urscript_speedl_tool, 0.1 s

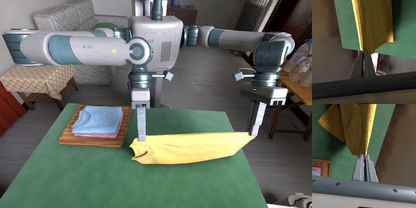R -27 396 259, 4 90 -44, 8 -44 -89, 4. L 360 398 293, 4 89 -45, -8 45 89, 4. Camera 1372, 3 69 72, 100 -5 0

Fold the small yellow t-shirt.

speedl(in_tool([-0.004, 0.028, 0.111, 0.00, 0.00, 0.00]), a=5) # right
rq_move(252) # right
speedl(in_tool([-0.002, -0.024, 0.111, 0.05, -0.01, 0.01]), a=5) # left
rq_move(255) # left
